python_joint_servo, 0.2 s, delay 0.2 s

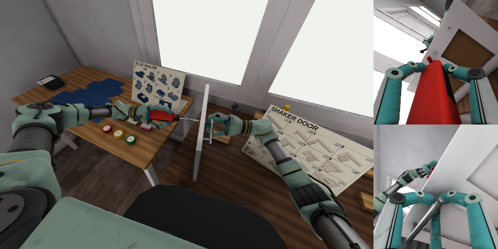R joints 43 16 -42 70 -77 78 -108, 528 60 269, -10 99 -1, 3 0 -100, 7, tips 0 -12 131, 10 6 132, -10 6 132. L joints 68 57 -100 74 -15 80 94, 509 224 271, 11 -99 -3, -86 -8 -50, 41, tips 0 25 145, 25 -16 145, -26 -16 145. Torso joints 471. Base. Head 16 48. Camera 102 24 725, 64 19 -75, 28 -96 0
right.servo_j([0.743, 0.286, -0.727, 1.216, -1.352, 1.357, -1.881])
right.gripper.move(0.007)
right.move_thumb(0.000, -0.012, 0.131)
right.move_index(0.010, 0.006, 0.132)
right.move_middle(-0.010, 0.006, 0.132)
left.servo_j([1.181, 0.995, -1.752, 1.290, -0.253, 1.392, 1.636])
left.gripper.move(0.041)
left.move_thumb(0.000, 0.025, 0.145)
left.move_index(0.025, -0.016, 0.145)
left.move_middle(-0.026, -0.016, 0.145)
torso.move(0.471)
base.move(0.000, 0.000, 0.000)
head.move(0.286, 0.840)

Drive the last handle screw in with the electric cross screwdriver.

right.servo_j([0.743, 0.276, -0.729, 1.215, -1.355, 1.350, -1.881])
right.gripper.move(0.000)
right.move_thumb(0.000, 0.000, 0.123)
right.move_index(-0.009, -0.003, 0.117)
right.move_middle(0.010, -0.002, 0.116)
left.servo_j([1.184, 0.988, -1.752, 1.297, -0.251, 1.384, 1.640])
left.gripper.move(0.026)
left.move_thumb(-0.001, 0.015, 0.141)
left.move_index(-0.006, -0.006, 0.130)
left.move_middle(0.006, -0.008, 0.129)
